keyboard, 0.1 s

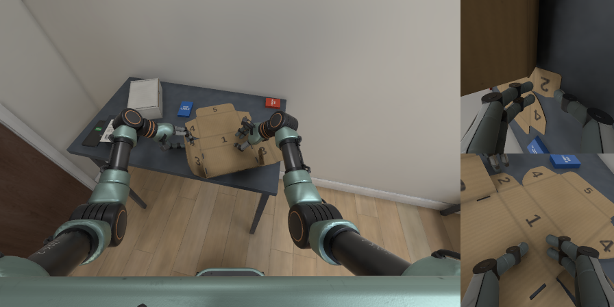R 35 642 518, -58 75 32, 32 -15 93, 28, tips 0 -23 145, 12 22 147, -12 23 146. L -171 627 502, 65 72 26, -70 70 -18, 30, tips 0 35 144, 12 -14 146, -12 -11 147. Base. Head 0 55. Camera 1445, 0 82 57, 100 0 0

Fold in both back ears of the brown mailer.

R> d1 r2 z6 L> f1 w1 x1 index 0 1 1 middle 0 1 0
